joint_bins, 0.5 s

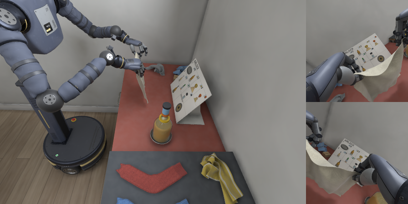R joints 36 31 -49 110 13 -54 50, 589 -55 1052, 35 28 -89, 89 21 42, 0, tips 14 39 125, 21 51 126, 4 50 126, -12 47 122, -28 49 109. L joints 25 36 -36 115 15 -55 45, 580 130 1053, 38 -24 -89, -90 12 -42, 0, tips 18 -34 126, 20 -47 120, 5 -35 92, -12 -81 122, -27 -83 109. Torso joints 829. Base. Camera 626 -849 1572, 6 72 -69, 100 0 8

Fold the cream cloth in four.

128 128 128 129 128 128 128 0 128 128 128 128 128 128 128 128 128 128 128 128 128 128 128 128 128 128 129 128 128 128 0 128 128 128 128 128 128 128 128 128 128 128 128 128 128 128 128 128 128 128
